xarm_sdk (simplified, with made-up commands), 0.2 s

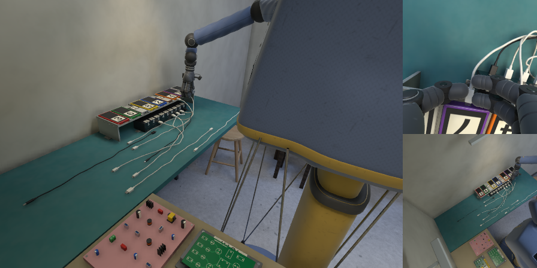R 761 -552 95, 1 7 -100, -12 99 7, 3, tips 0 -13 158, 15 12 160, -15 13 161. Base. Camera -7 686 629, 40 -77 -49, -87 -49 5
arm.set_servo_cartesian([760.6, -552.1, 94.9, 175.9, 1.2, -173.1])
arm.set_gripper_position(19)
arm.move_thumb(0.0, -13.4, 157.6)
arm.move_index(15.2, 11.5, 160.1)
arm.move_middle(-15.2, 13.5, 160.8)
base.move(0.0, 0.0, 0.0)

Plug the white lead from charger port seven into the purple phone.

arm.set_servo_cartesian([762.2, -551.8, 95.0, 176.9, 1.1, -173.1])
arm.set_gripper_position(0)
arm.move_thumb(0.0, -2.4, 151.6)
arm.move_index(15.2, 1.5, 155.1)
arm.move_middle(-15.2, 2.5, 154.7)
base.move(0.0, 0.1, 0.0)
